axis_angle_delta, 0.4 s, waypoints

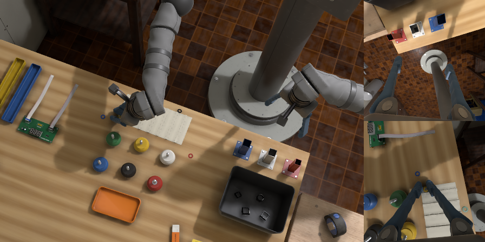R 725 -308 19, 11 -49 -87, -98 -22 0, 12. L 472 158 150, 0 0 -100, -24 -97 0, 124. Camera 1110 132 1492, -31 -16 -94, -55 83 4

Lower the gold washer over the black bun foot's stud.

right position: -0.1 0.0 -0.2; rotation: -0.17 0.87 0.46 0.1; gripper: 0.0
left position: 0.0 0.0 0.0
